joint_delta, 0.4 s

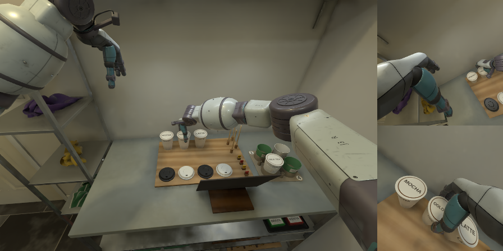R joints 96 22 -111 66 62 -41 58, 903 -70 117, 0 0 -100, 99 11 0, 79, tips 21 8 153, 34 108 154, 9 107 154. L joints 90 39 -46 100 56 -103 43, 743 196 562, 0 0 -100, -100 0 0, 119, tips 22 14 152, 30 -130 154, 6 -130 154. Torso joints 551. Base. Camera 139 -10 747, 81 -10 -58, -12 -99 0

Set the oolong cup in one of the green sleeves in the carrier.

R531514507529519474491485t500509500i499494500m500494500 L501501501502501499501500 B500500500
